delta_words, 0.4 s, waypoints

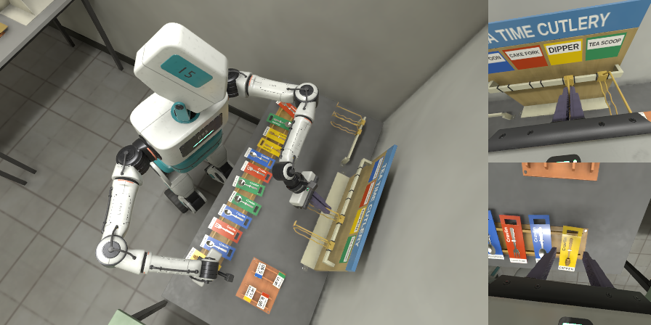R -93 1242 19, -12 99 8, -53 0 -85, 67. L 363 1031 210, 72 60 -36, -44 -1 -90, 4. Base. Camera 1311, 5 93 35, 100 -5 0

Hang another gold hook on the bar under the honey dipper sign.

R down 37 near 1 tipaway 0 L right 2 down 3 tipaway 0 open 22 B500500500
